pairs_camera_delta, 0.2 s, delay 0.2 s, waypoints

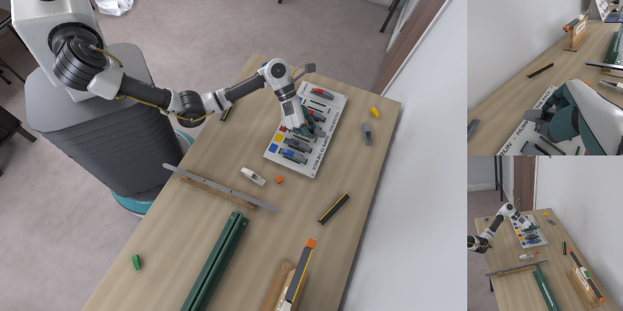R 257 -81 871, 70 44 57, -20 88 -43, 8, tips 15 32 124, 15 65 125, 7 44 63, -10 42 56, -22 42 51. Base. Camera 825, -4 -45 -89

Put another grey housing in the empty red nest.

position x=-17 y=-8 z=+20 rotation rx=+0.6 ry=+5.4 rz=+12.4 grip=-8 thumb thumb_x=+1 thumb_y=+10 thumb_z=-3 index index_x=+2 index_y=-10 index_z=-2 middle middle_x=+0 middle_y=+0 middle_z=+0 ring ring_x=+0 ring_y=-1 ring_z=+0 little little_x=+1 little_y=-1 little_z=+1 | base forward=+0 left=+0 turn_left=+0.0
